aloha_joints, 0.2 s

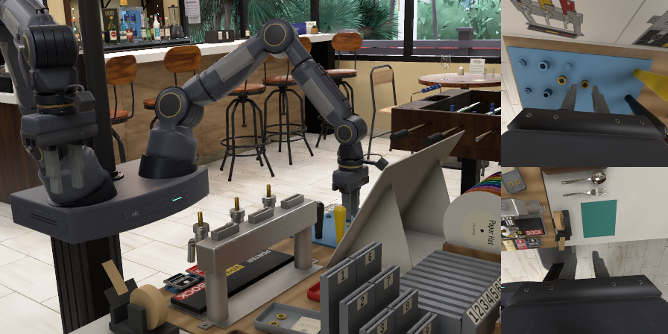R joints 1 15 -22 86 -14 73 -19, 431 -411 312, 0 0 -100, 0 -100 0, 30. L joints 18 49 -5 85 -22 41 -6, 509 373 44, 0 0 -100, 0 -100 0, 28. Torso joints 573. Base. Camera 1292 -952 579, -63 74 -25, 77 64 -4
[0.322, 0.848, -0.092, 1.475, -0.389, 0.723, -0.099, 0.26, 0.017, 0.255, -0.381, 1.501, -0.244, 1.277, -0.327, 0.27, 0.573, 0.000, 0.000, 0.000]

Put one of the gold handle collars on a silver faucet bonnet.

[0.321, 0.854, -0.095, 1.477, -0.391, 0.712, -0.092, 0.26, 0.017, 0.255, -0.381, 1.501, -0.244, 1.278, -0.327, 0.27, 0.573, 0.000, 0.000, 0.000]
